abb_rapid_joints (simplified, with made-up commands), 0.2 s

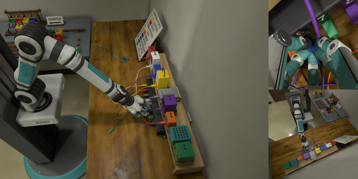R joints 13 21 119 71 10 98, 656 -98 25, 62 2 -79, -79 -2 -62, 8, tips 0 -18 143, 14 -2 149, 6 7 145, -5 7 147, -13 -3 149. Torso joints 470. Base. Camera 509 -632 906, 9 62 -78, 99 -13 1
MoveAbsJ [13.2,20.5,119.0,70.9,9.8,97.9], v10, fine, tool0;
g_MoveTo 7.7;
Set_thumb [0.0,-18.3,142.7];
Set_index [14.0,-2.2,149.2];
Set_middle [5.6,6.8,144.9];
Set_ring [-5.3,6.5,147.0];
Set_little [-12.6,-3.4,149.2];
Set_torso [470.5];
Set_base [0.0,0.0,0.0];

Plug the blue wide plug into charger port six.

MoveAbsJ [13.3,20.9,119.0,85.0,9.5,83.7], v300, fine, tool0;
g_MoveTo 0.0;
Set_thumb [0.0,-19.1,143.2];
Set_index [-5.8,1.8,138.2];
Set_middle [-0.4,-0.9,139.1];
Set_ring [3.1,-4.8,138.3];
Set_little [6.0,2.1,138.4];
Set_base [0.1,-0.1,0.0];
